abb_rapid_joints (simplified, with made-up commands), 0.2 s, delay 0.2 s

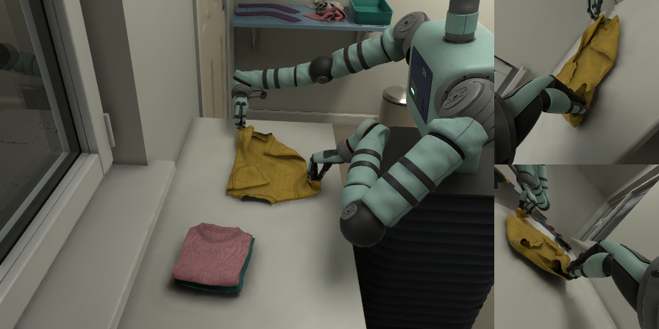R joints 55 29 -8 29 147 -117 -59, 567 -205 843, -5 65 -76, 7 76 64, 0, tips 11 38 105, 19 39 104, 2 40 106. L joints 47 33 -78 136 47 -132 135, 332 44 828, 14 -1 -99, -98 11 -14, 0, tips 12 -34 106, 18 -43 106, 3 -40 105. Torso joints 231. Base. Camera 451 1002 1542, 7 -81 -58, -100 -9 1
T_ROB_R: MoveAbsJ [55.2,29.4,-7.7,29.3,146.7,-117.3,-58.9], v10, fine, tool0;
T_ROB_R: g_MoveTo 0.0;
T_ROB_R: Set_thumb [11.1,38.1,104.9];
T_ROB_R: Set_index [18.9,39.1,104.5];
T_ROB_R: Set_middle [1.8,39.7,105.7];
T_ROB_L: MoveAbsJ [47.3,33.1,-78.1,136.3,46.9,-132.4,135.1], v10, fine, tool0;
T_ROB_L: g_MoveTo 0.0;
T_ROB_L: Set_thumb [12.2,-34.0,105.9];
T_ROB_L: Set_index [17.9,-43.4,105.9];
T_ROB_L: Set_middle [2.9,-40.3,105.3];
Set_torso [231.3];
Set_base [0.0,0.0,0.0];

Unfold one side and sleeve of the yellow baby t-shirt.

T_ROB_R: MoveAbsJ [53.6,29.3,-6.3,29.8,147.4,-117.1,-61.6], v40, fine, tool0;
T_ROB_R: g_MoveTo 0.1;
T_ROB_R: Set_thumb [14.6,57.1,97.9];
T_ROB_R: Set_index [15.8,28.0,98.8];
T_ROB_R: Set_middle [4.1,32.8,101.9];
T_ROB_L: Set_thumb [15.1,-57.7,97.1];
T_ROB_L: Set_index [16.4,-28.0,98.8];
T_ROB_L: Set_middle [3.7,-34.6,102.2];
Set_base [0.0,-0.1,0.0];
